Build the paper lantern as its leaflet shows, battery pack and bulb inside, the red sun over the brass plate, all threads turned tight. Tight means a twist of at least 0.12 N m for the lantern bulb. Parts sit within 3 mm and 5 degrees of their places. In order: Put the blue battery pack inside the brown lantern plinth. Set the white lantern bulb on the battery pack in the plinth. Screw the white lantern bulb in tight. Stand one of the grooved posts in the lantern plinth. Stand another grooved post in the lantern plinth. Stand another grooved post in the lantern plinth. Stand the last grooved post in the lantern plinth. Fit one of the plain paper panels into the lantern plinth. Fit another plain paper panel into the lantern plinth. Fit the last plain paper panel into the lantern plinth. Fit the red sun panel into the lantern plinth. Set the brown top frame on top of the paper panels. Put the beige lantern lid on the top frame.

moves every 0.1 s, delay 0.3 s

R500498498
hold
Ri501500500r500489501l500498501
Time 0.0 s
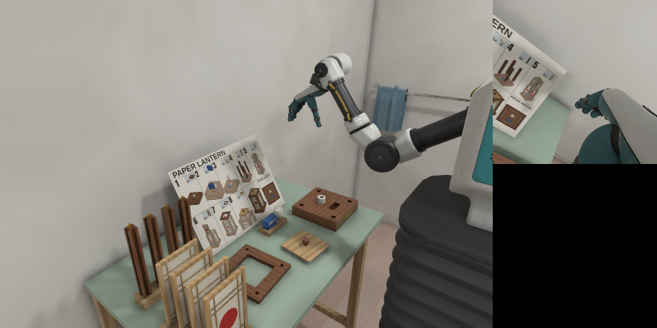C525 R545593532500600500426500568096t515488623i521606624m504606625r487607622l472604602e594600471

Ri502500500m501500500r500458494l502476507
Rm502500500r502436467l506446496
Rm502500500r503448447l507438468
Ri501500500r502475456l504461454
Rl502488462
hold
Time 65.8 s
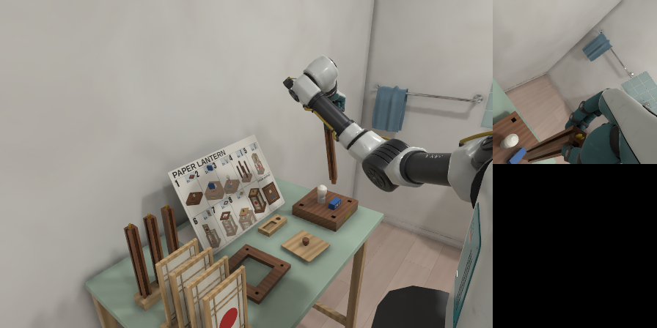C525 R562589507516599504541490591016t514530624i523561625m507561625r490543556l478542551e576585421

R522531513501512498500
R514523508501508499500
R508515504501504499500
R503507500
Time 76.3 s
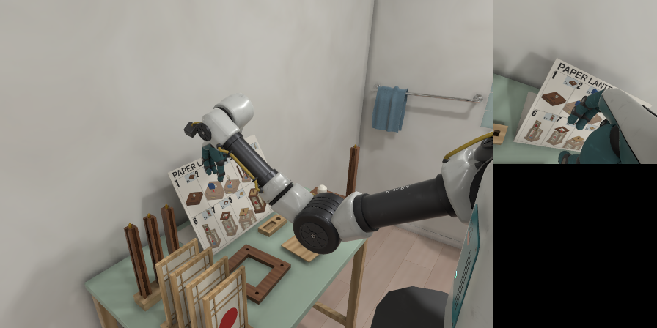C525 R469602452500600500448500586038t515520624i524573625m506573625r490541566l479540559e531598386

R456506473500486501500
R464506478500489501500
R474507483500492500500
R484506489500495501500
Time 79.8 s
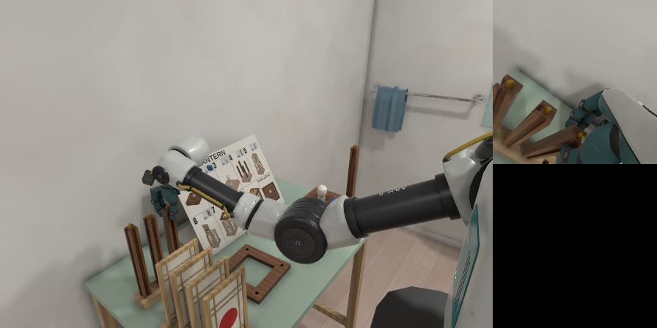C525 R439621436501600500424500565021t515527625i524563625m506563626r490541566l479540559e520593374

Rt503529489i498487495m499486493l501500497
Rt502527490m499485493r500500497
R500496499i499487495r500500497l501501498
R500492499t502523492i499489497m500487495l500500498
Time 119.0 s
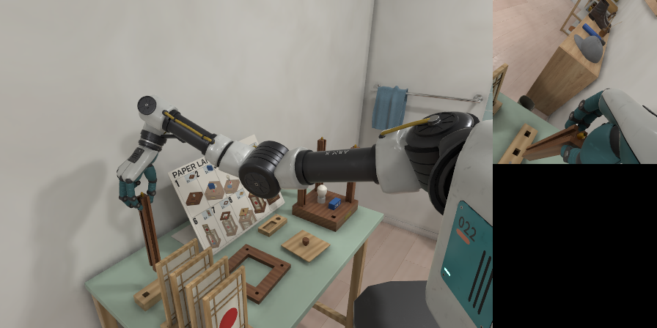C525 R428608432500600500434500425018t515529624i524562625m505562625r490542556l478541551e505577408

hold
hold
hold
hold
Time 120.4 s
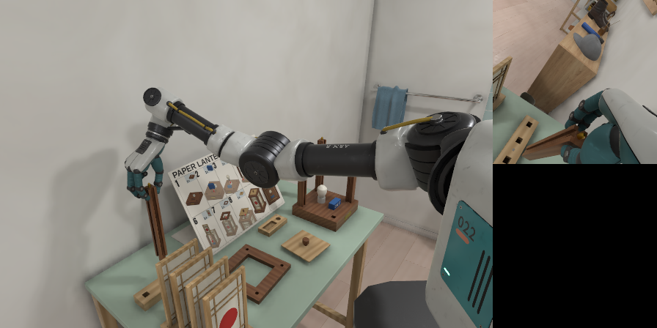C525 R431606437500600500433500426018t515529624i524562625m505562625r490542556l478541551e505573410

B453531432
R503499496 B453532431
R499500496 B457529436
B464524445
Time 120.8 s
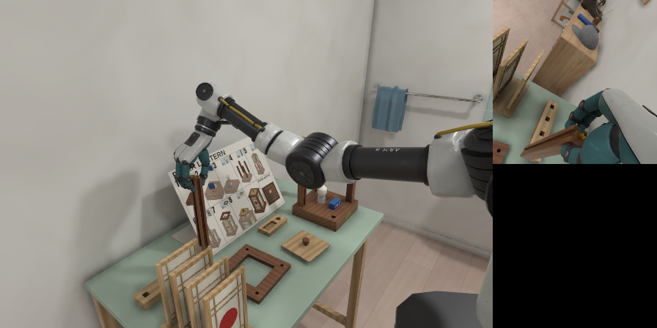C525 R465605447500600500423500436018t515529624i524562625m506562626r490543556l478541551e531574409

R495501500500500500500 B474517460
B487509480
hold
hold
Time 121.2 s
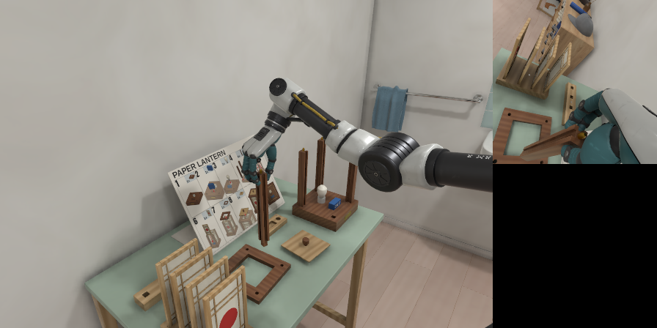C525 R506605449500600500413500450018t515529624i524562625m506562626r490543556l478541551e565573401

hold
hold
hold
R506495496500502500500
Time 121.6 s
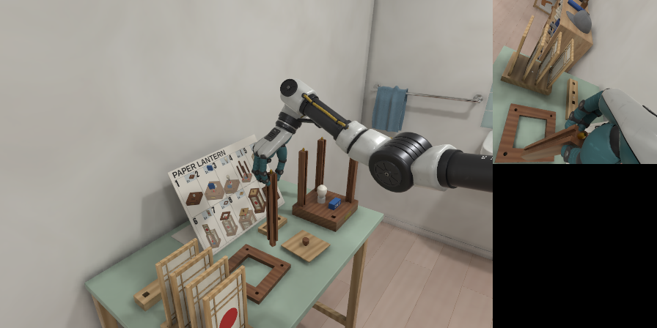C525 R509606450500600500412500452018t515529624i524562625m506562626r490543556l478541551e571573399

R506497499500504500500
R509498503500508499500
R513498505500512499500
R518497507500517499500
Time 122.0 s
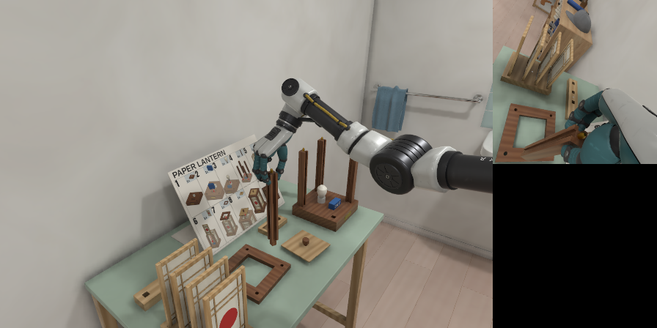C525 R510605450500600500411500453018t515529624i524562625m506562626r490543556l478541551e572574399

R522497507500520499500
R523496507500521499500
R523496507499521499500
R522497508499521499500
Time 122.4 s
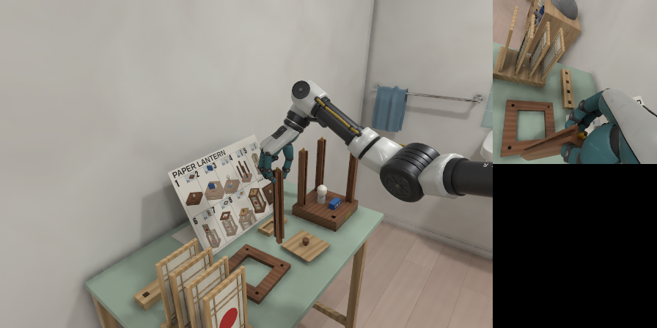C525 R515605453501600500405501470018t515529624i524562625m506562626r490543556l478541551e579580401

R521498509499521499500
R521498509499521499500
R521497510499521500500
R521497510499521499500
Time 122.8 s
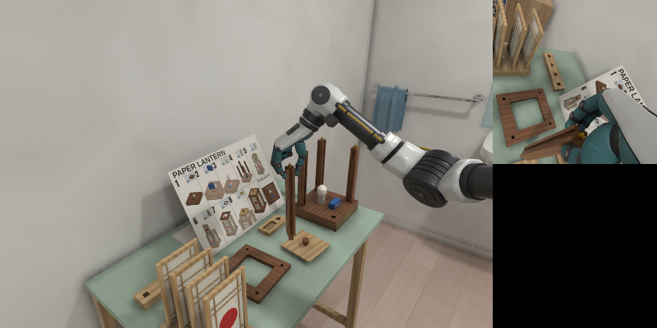C525 R523605456503600499400502498018t515529624i524562625m506562626r490543556l478541551e592585404

R521498510500521499500
R520498510500521499500
R520498510499521499500
R520498510499521499500
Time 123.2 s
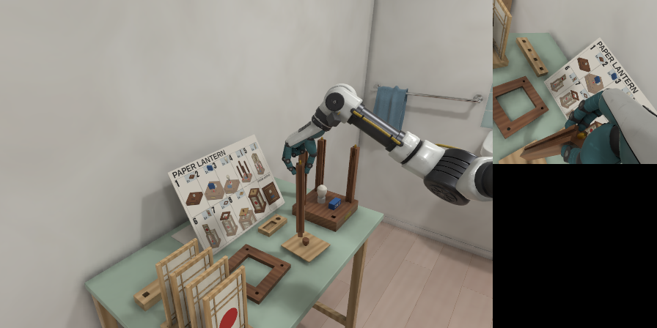C525 R531605461503600496403504526018t515529624i524562625m506562626r490543556l478541551e605586406

R519498510499521500500
R519499510499522500500
R519499511499522500500
R518499511499521499500
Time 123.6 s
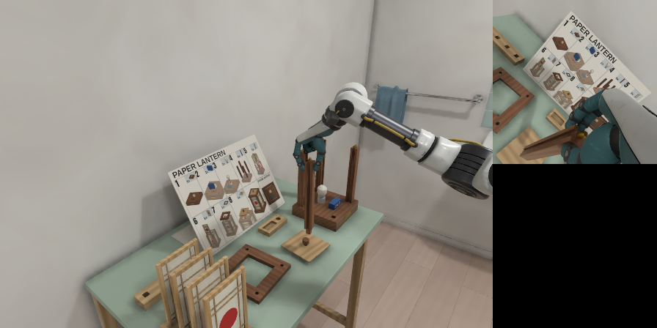C525 R539605465503600494415505552018t515529624i524562625m506562626r490543556l478541551e615584407

R518499511499521499500
R517499510498521500500
R518500511499521500500t503527490i497485495m500486494
R518500511499521500500
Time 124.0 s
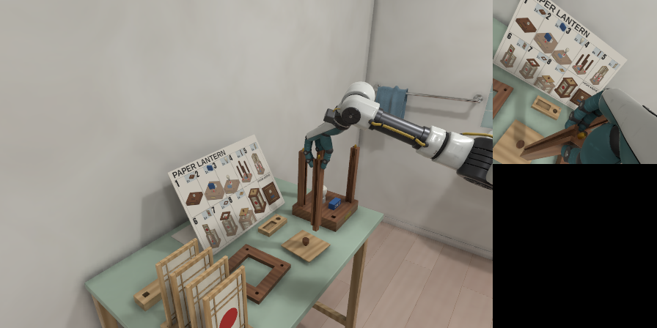C525 R546605470501600492433506574018t515529624i524562625m506562626r490543556l478541551e622580408

R518500511499521500500
R516499510499521500500
R516499510499521500500
R516499510499522500500
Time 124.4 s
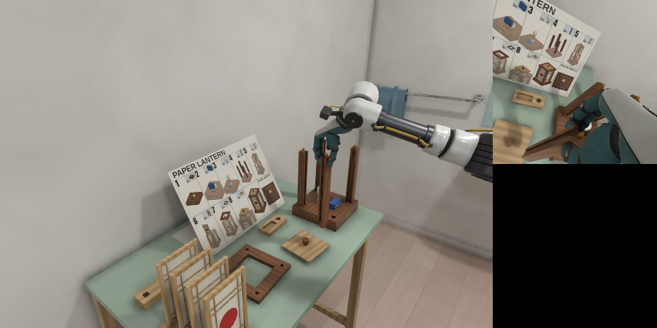C525 R553606474498600490456508590018t515529624i523562625m506562626r490543556l478541551e626578408

R517499511499522500500
R517499511499521500500
R517499510499521501500
R516499509499521501500
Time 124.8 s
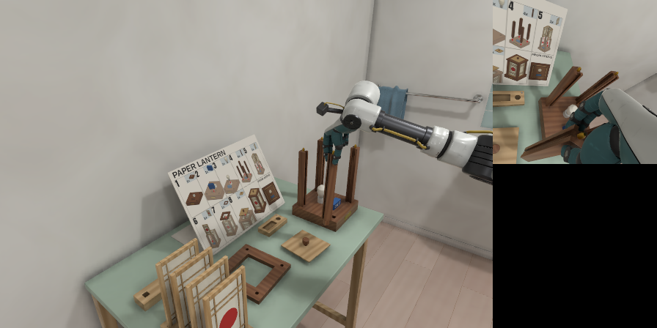C525 R559606479495599490484509598018t515529624i523562625m506562626r490543556l478541551e625579408

R516499509499521501500
R517499510499521500500
R517500510499521500500
R517500509499522501500
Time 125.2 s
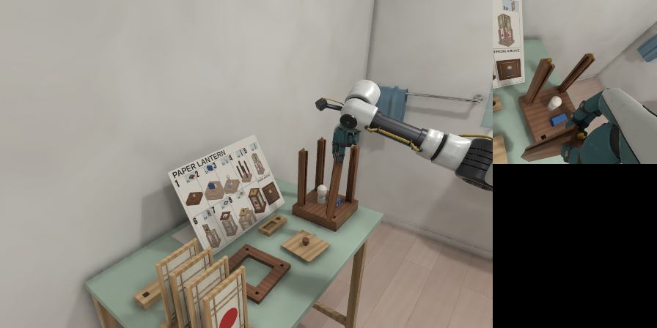C525 R565606484491599490512511599018t515529624i523562625m506562626r490543556l478541551e622581408

R516500509500521501500
R516500509500521501500
R516501508500520500500
R514502506500517500500
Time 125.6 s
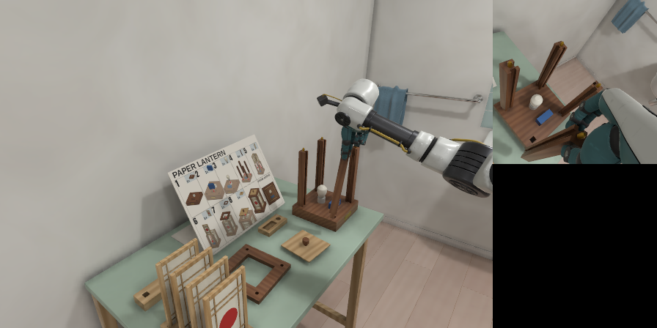C525 R571607488487599492539513591018t515529624i523562625m506562626r490543556l478541551e616583407

R511503504500514500500
R508504503500509500500
R505504501500505500500
R503502499500502500500
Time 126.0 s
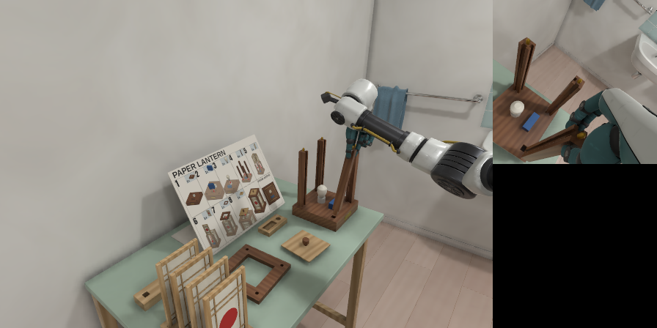C525 R577608492485599495561513578018t515529624i523562625m506562626r490543556l478541551e609583407

hold
hold
hold
hold
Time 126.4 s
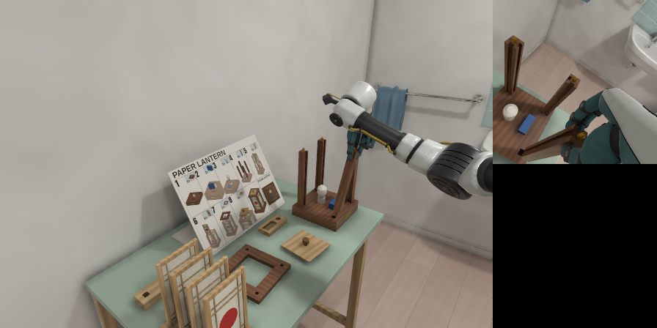C525 R578610493484599496566514574018t515529624i523562625m506562626r490543556l478541551e607583407

hold
R500498499
hold
hold
R501498498
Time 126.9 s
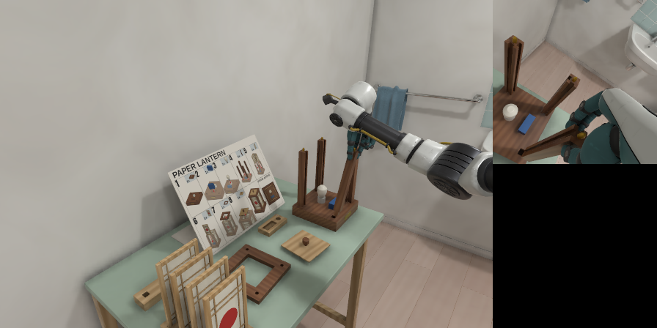C525 R578610493484599496566514574018t515529624i523562625m506562626r490543556l478541551e607583407

hold
hold
R500498499
R499499500
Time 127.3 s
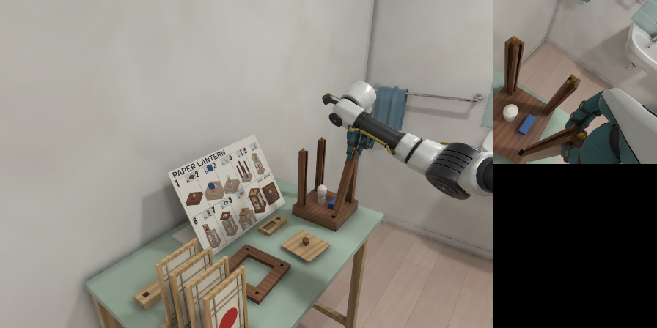C525 R578610493484599496566514574018t515529624i523562625m506562626r490543556l478541551e606583407

R497501501
R496502501
R496502501
R497501501501501501500
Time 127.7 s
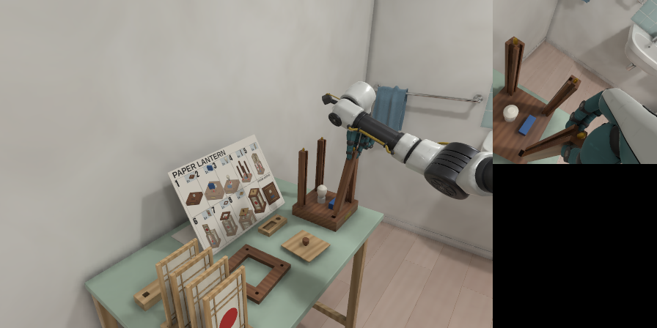C525 R578611494484599496566514574018t515529624i523562625m506562626r490543556l478541551e605583407

R497501501
R499502500
R500502499
R502501498
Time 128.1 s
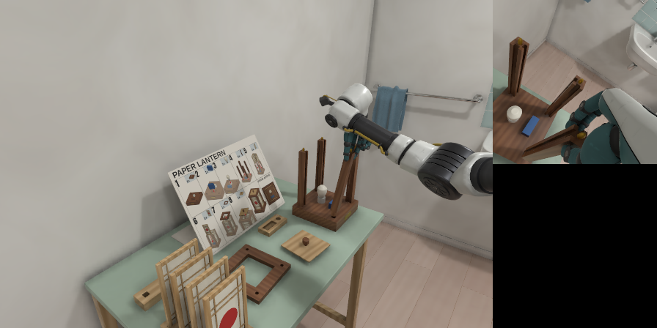C525 R576612495483599496566514574018t515529624i523562625m506562626r490543556l478541551e602583407

R503500498
R505498498
R506498498
R507498498
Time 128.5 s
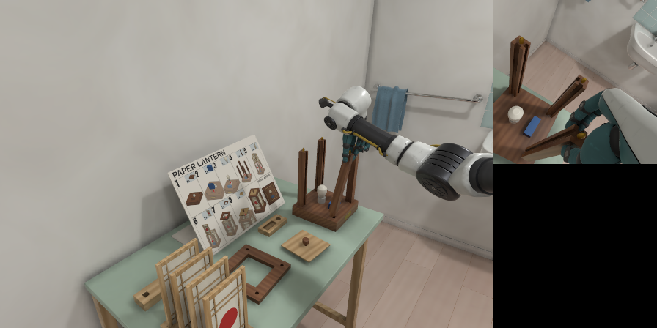C525 R576614496483599496566514574018t515529624i523562625m506562626r490543556l478541551e601583406

R506499498
R503499498
R500500497
R497500496501499499500
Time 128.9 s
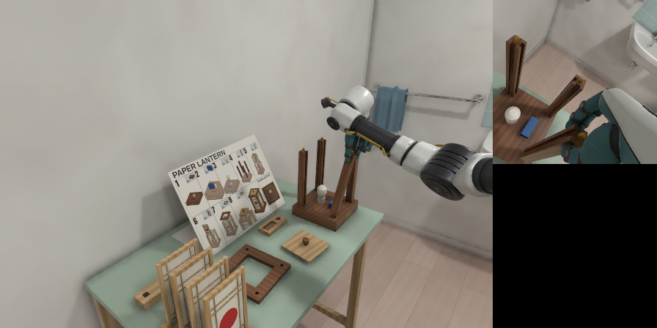C525 R578614496483598497566514574018t515529624i523562625m506562626r490543556l478541551e603583407

R496499495501499498500
R495499494502499497500
R495498494
R495498494502500498500
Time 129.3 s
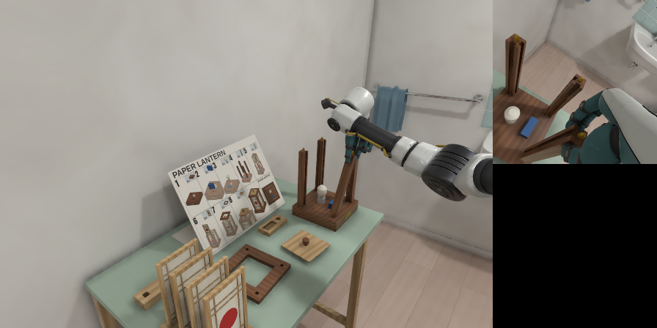C525 R577615495484599497566513574018t515529624i523562625m506562626r490543556l478541551e604584407

R495498496501500498500
R494498497501500497500
R493498498500500497500
R493499498501500497500
